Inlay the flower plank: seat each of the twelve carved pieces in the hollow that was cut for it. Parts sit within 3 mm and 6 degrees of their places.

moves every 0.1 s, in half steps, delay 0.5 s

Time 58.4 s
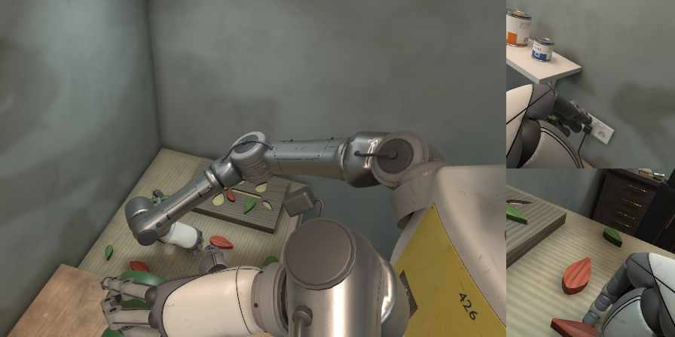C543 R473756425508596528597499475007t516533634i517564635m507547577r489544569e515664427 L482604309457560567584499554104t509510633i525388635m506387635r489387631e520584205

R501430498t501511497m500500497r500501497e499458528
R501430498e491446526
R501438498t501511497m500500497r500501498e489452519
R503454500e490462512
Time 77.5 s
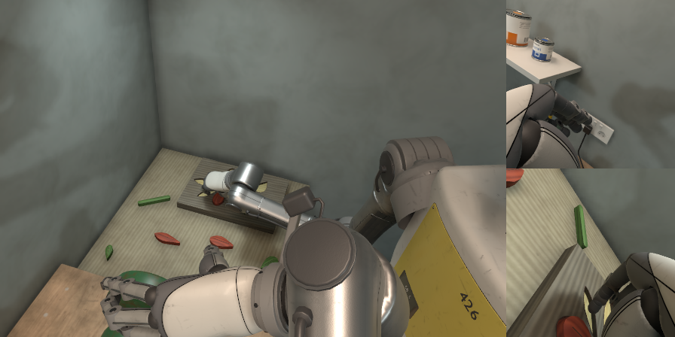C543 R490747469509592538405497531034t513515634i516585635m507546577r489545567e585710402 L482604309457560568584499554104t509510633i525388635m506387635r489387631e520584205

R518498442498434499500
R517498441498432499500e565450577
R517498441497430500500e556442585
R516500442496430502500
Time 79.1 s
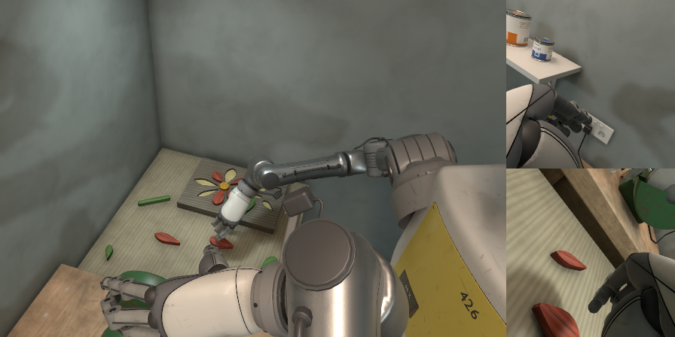C543 R496746432464593512462497408035t513515634i516586635m507547580r489543571e606676449 L481604309457560567584499554104t509510633i525388635m506387635r489387631e520584204

R500512494t501502500i500497500
R497528492t501504500i500495500
R495536490i500495500
R495534493t501503500i500495500
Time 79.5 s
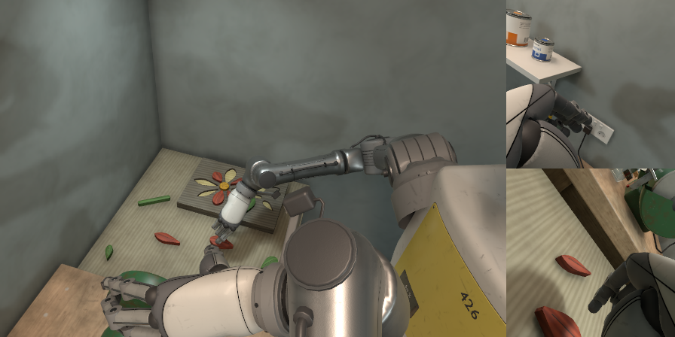C543 R497746431464593510466497406035t513515634i516586635m507547580r489543571e604675451 L482604309457560568584499554104t509510633i525388635m506387635r489387631e520584204

R498524496500502503500t501503500i500495500
R500516497i500495500
R503506497500500500500t501503500i500495500
Rt501504500i500495500
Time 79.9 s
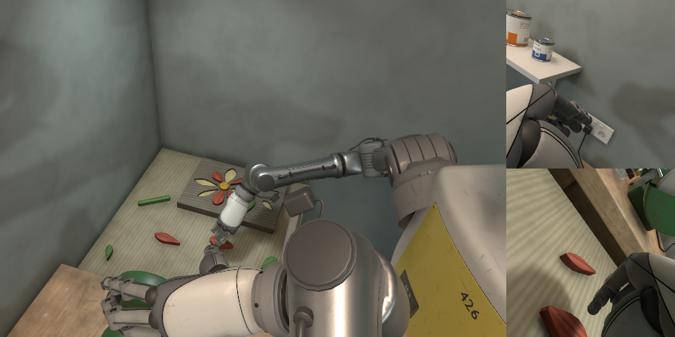C543 R496751430464593510466497406030t513518634i516582635m507547580r489543571e603677450 L482604309457560567584499554104t509510633i525388635m506387635r489387631e520584204

Ri500495500
Rt499500500i500499500
Rt500504500i500495499m500500499r500500499
Rt500509499i501491498m500500497r500500497
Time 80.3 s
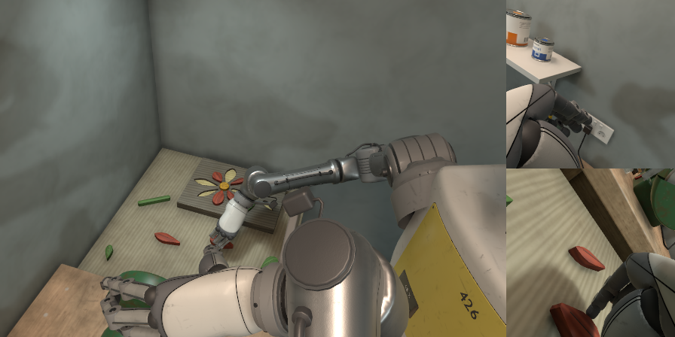C543 R495756429463593510465497406024t514521634i517576635m507547580r489543571e602680447 L482604309457560567584499554104t509510633i525388635m506387635r489387631e520584205

Rt501512498i502489497m500500496
R501496498t500511498i501490497r500500497
R501482498t501513497i501488497m500500497r500500497
R501466498t501513497m500500497r500500497
R503444500t501512498m500500497r500500497
R503432505500504500500t501512498m500500497r500501497
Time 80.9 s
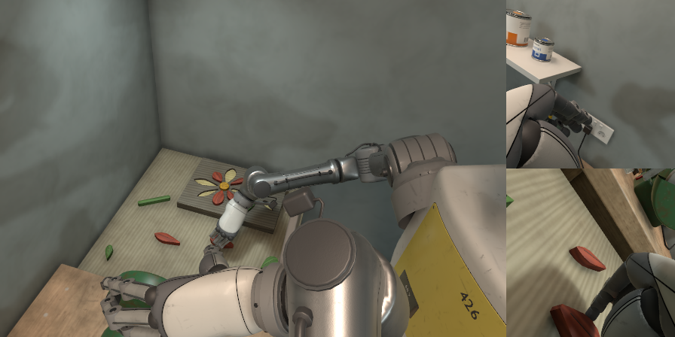C543 R495756429464593510465497406021t514523634i516573636m507547579r489543570e602680447 L482604309457560568584499554104t509510633i525388635m506387635r489387631e520584205

R503430521500514503500t501512498m500500497r500501497
R504442541500526503500t501512498m500500497r500501497e533492499
R506462566502542504500t501512498m500500497r500501498
R507482587502556504500t501512497m500501497
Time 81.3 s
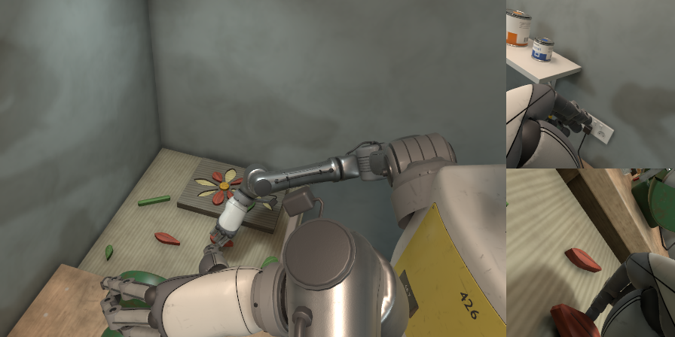C543 R495752430464593510465497406020t514524634i516573635m507547575r489543566e602679448 L482604309457560568584499554104t509510633i525388635m506387635r489387631e520584205

R508494602503566505500t501512497r500502499
R507500609505570504500t501512497m500502499e521562433
R506500613507572504500t500512498e500572426
R504500612507572504500t500512498e479574424
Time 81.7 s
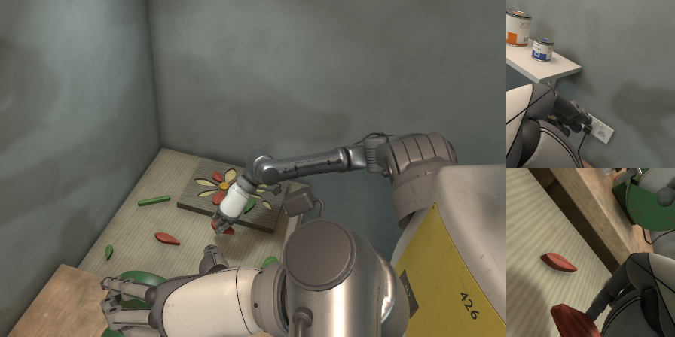C543 R495741433464592513459497409020t514524634i516573635m507547571r489544563e607674451 L482604309457560568584499554104t509510633i525388635m506387635r489387631e520584205

R505504610509572502500t500512498e459572425
R505508610509570502500t500512498e439570429
R505514610507570501500t500512498e420562436
R505518607508568499500t500512498e405552445
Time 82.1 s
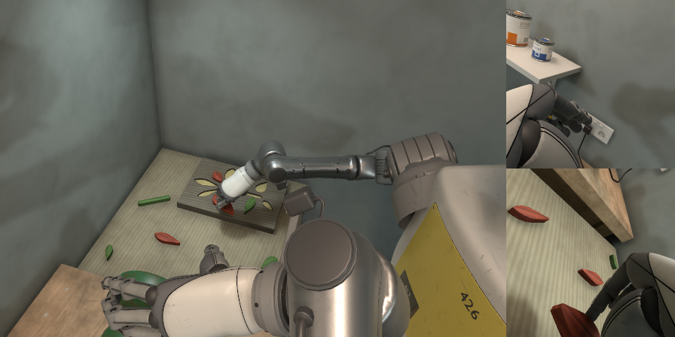C543 R497737455471591529423496437020t514524634i516573635m507548568r489547560e614681442 L482604309457560568584499554104t509510633i525388635m506387635r489387631e520584204

R504520590508558499500t500512497
R502520568507546498500t500512497
R502516541506530500500t500512497
R501510520504514498500t500512498
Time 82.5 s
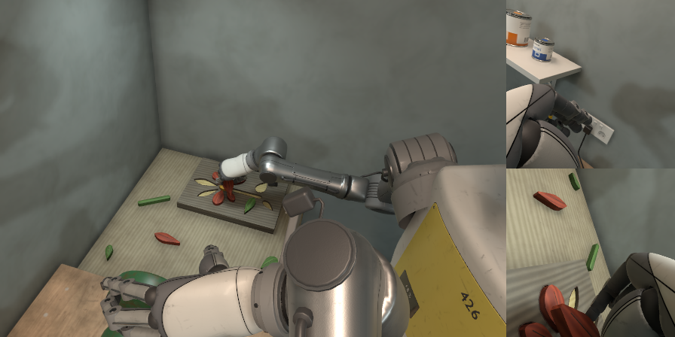C543 R498738479488590543402496482021t514524634i516573635m507549568r489547560e607695429 L482604309457560567584499554104t509510633i525388635m506387635r489387631e520584205

Rt500512498
R503500500503502500500t500512498
Rt500512498
Rt500512498
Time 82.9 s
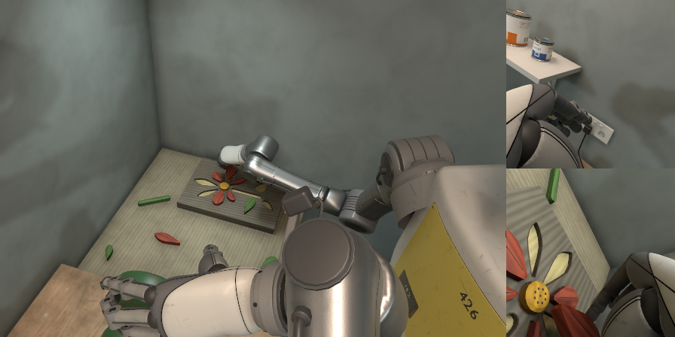C543 R499742499507588546403496523021t514524634i516573635m507549568r489547560e590702421 L481604309457560567584499554104t509510633i525388635m506387635r489387631e520584205

Rt500512498
R498506499501498498500t500512498
R497514497t500512497
R498514499t500512497
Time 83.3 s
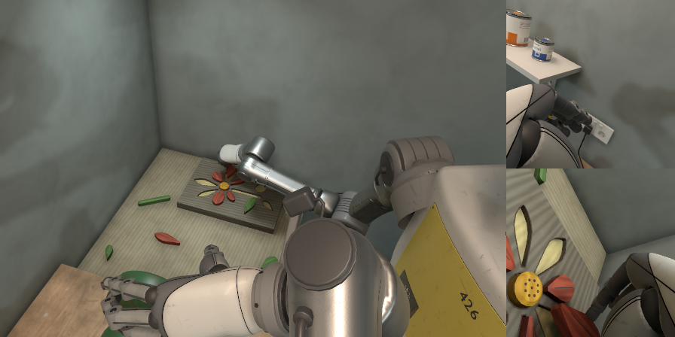C543 R500744502511588547404496529021t514524634i516573635m507549568r489547560e587703419 L482604309457560567584499554104t509510633i525388635m506387635r489387631e520584204

R501512498t500512497
R501508498t499512498
R501508496499500502500t499512498
R501504496495500503500t499512498
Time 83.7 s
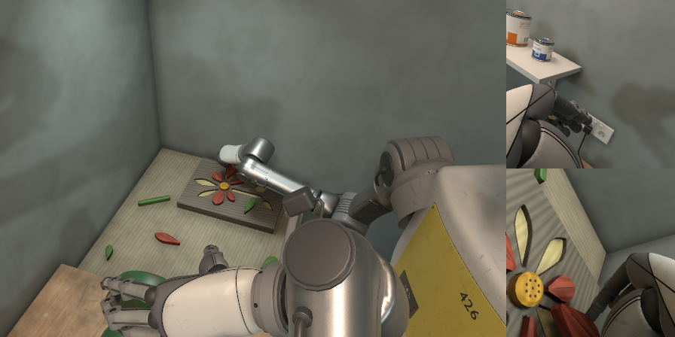C543 R499745502511587548404496529021t514524634i516573635m507549568r489547560e586703419 L482604309457560568584499554104t509510633i525388635m506387635r489387631e520584205

R503502497492500503500t499512498
R503500500490500502500t499513498
R502502501490500502500t499513498
R502500501489500504500t499513497
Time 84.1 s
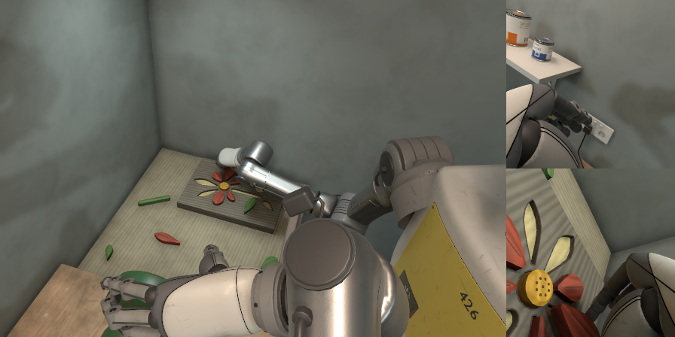C543 R499748502511587548404497529021t514524634i516573635m507549568r489547560e586704418 L482604309457560568584499554104t509510633i525388635m506387635r489387631e520584205

R503498503492500503500t499513497
R503498503495500503500t499513497
Rt499513498
Rt499513498
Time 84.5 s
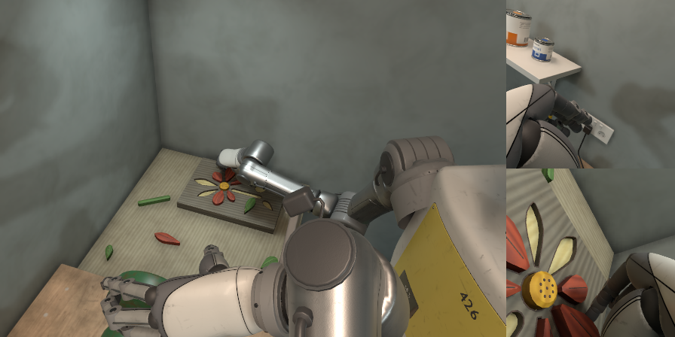C543 R499749501510590543404496529021t514524634i516573635m507549568r489547560e586703419 L482604309457560568584499554104t509510633i525388635m506387635r489387631e520584205

Rt499513498
R501498498t499513497
R501492498504500498500t499513497
R501486498508500497500t499513497
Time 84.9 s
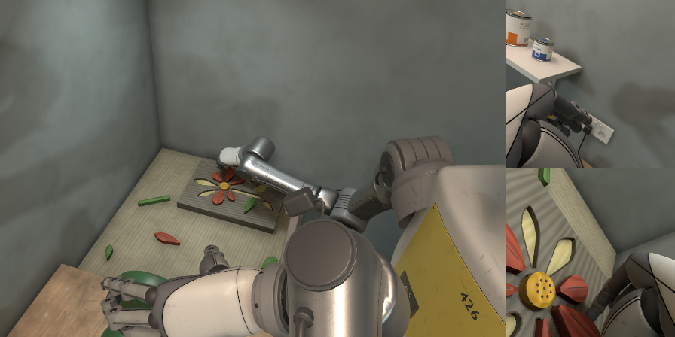C543 R499749502508592538404496529021t514523634i516572635m507549568r489547560e586702422 L482604309457560568584499554104t509510633i525388635m506387635r489387631e520584205

R503478497511500496500t499513498
R503474497514500496500t499513498
R503476497513500498500t499513498
R500484497510500498500t499513497
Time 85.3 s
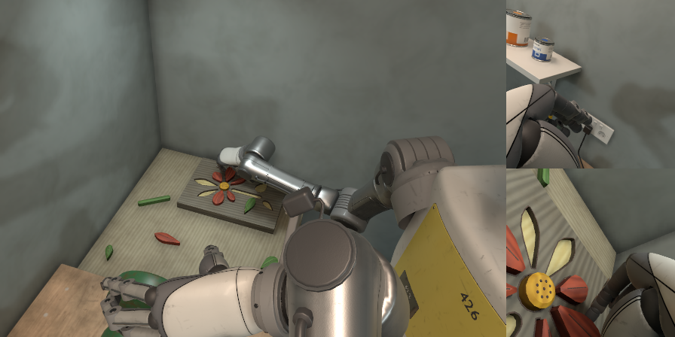C543 R499749502507592538404496529021t514523634i516572635m507549568r489547560e586702422 L482604309457560568584499554104t509510633i525388635m506387635r489387631e520584205

R501492498t499513497
R501496498t499513497
Rt499513497
Rt499513497
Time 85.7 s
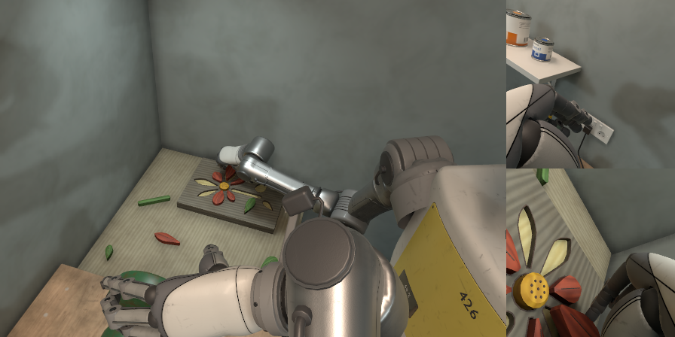C543 R499747502510590543404496529021t514523634i516572635m507549568r489547560e586703420 L481604309457560567584499554104t509510633i525388635m506387635r489387631e520584205

Rt499513497
R501504498497500497500t499513498
R498512499497500495500t498513498
R498514499t498513498
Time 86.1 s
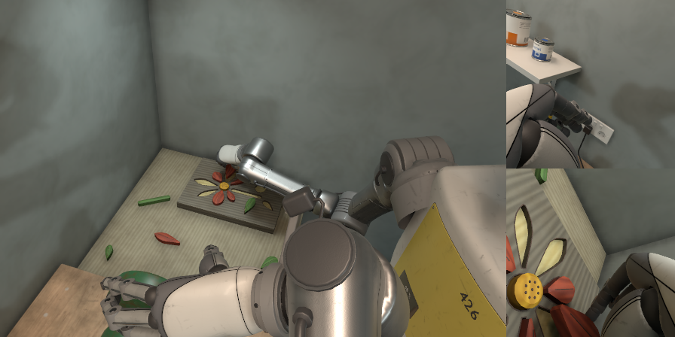C543 R499744502511587548404496529021t514523634i516572635m507549568r489547560e586703419 L482604309457560567584499554104t509510633i525388635m506387635r489387631e520584205

R501514498498500499500t498513497
R501510498497500500500t498513497
R501506498497500500500t498513497
R503502497496500502500t498513497
R503502497493500502500t498513497
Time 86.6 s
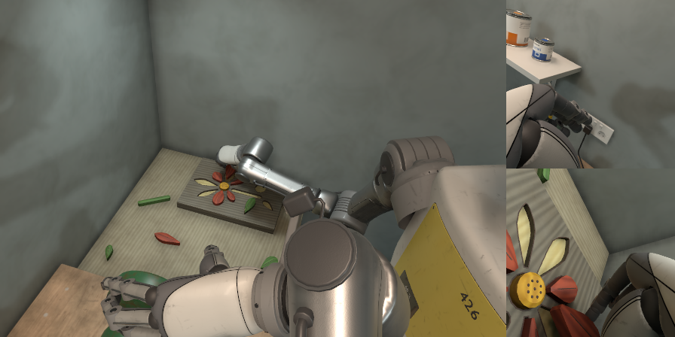C543 R499746502513588547404498529021t514523634i516572635m507549568r489547560e585703420 L482604309457560568584499554104t509510633i525388635m506387635r489387631e520584205

R501500498492500503500t498513497
R502500501489500504500t498513497
R502500501489500504500t498513498
R502500501490500502500t498513498
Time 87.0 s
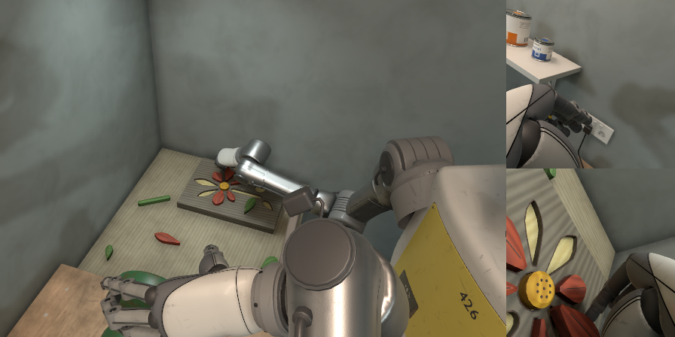C543 R498748502513588545404500529021t514523634i516572635m507549568r489547560e585703420 L482604309457560568584499554104t509510633i525388635m506387635r489387631e520584205

R503500500493500502500t498513498
Rt498514497i502490498
Rt498514497
Rt498514497
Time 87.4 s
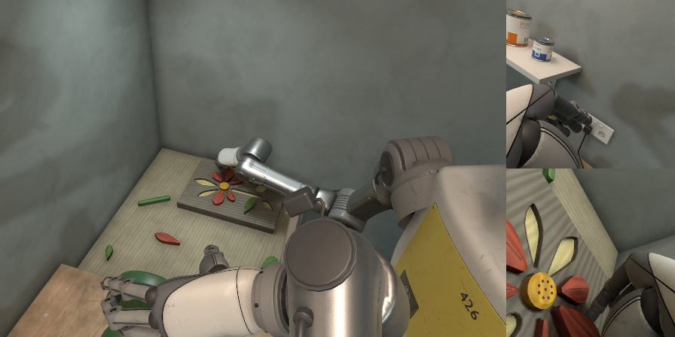C543 R498749501511591540404499529021t514523634i516572635m507549568r489547560e585702422 L482604309457560568584499554104t509510633i525388635m506387635r489387631e520584205

Rt498513497
R500494500506500500500t498513497
R501486498508500499500t498513497
R503478497513498500500t498513497
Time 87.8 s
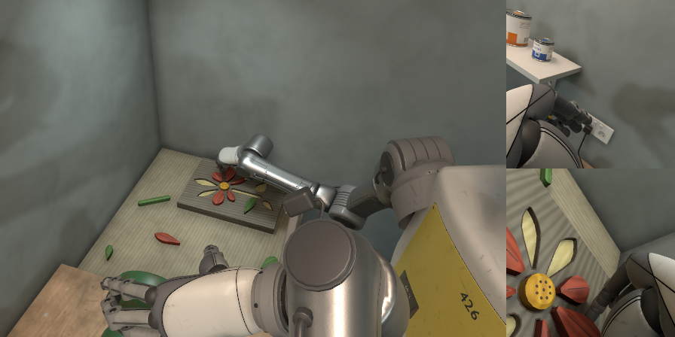C543 R499750501510593535404500529021t514523634i516572635m507549568r489547560e585701423 L482604309457560568584499554104t509510633i525388635m506387635r489387631e520584205

R503474497516498500500t498513497
R504478495514500499500t498513498i501488497
R503484497t498513498
R501490498504500498500t498513498
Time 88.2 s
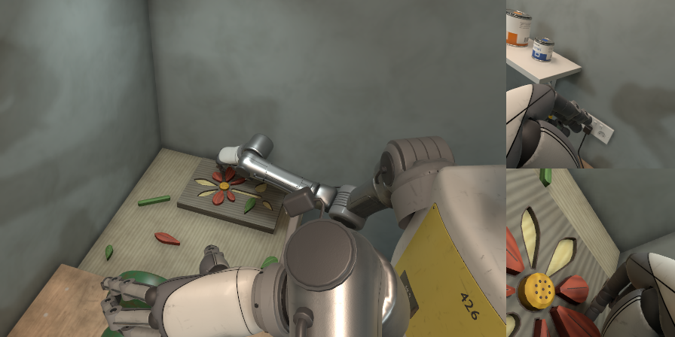C543 R499749502510592537404499529021t514523634i517572635m507549568r489547560e585701423 L482604309457560568584499554104t509510633i525388635m506387635r489387631e520584205

R501494498503500500500t498513497
Rt498513497
Rt498513497
R503498500t498512497
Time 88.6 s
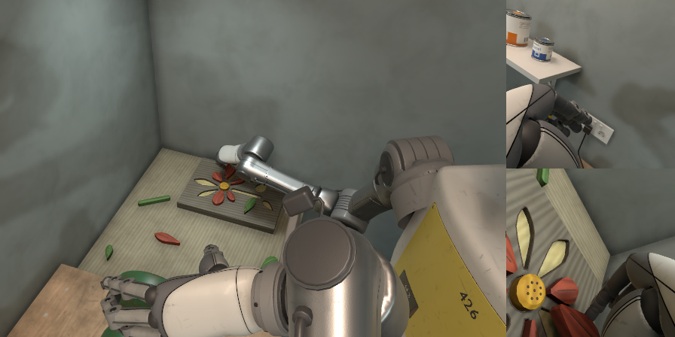C543 R499745502510589545404497528021t514524634i517573636m507549568r489547560e587703421 L482604309457560568584499554104t509510633i525388635m506387635r489387631e520584204

R503506500499498502500t498512497
R503512500497498503500t498513497
R504514498497498503500t498513497
R504514498t498513497
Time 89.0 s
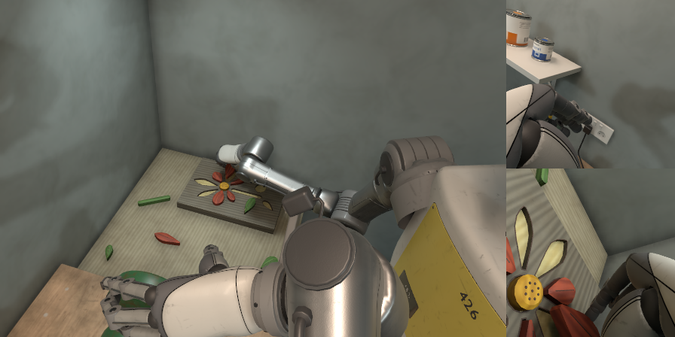C543 R499744502511588547404497528021t514524634i517573636m507549568r489547560e587703420 L481604309457560567584499554104t509510633i525388635m506387635r489387631e520584205

R501510498499500502500t498513497
R501506498499500502500t498512498
R503504497496500502500t498512498
R503502497493500502500t498513498
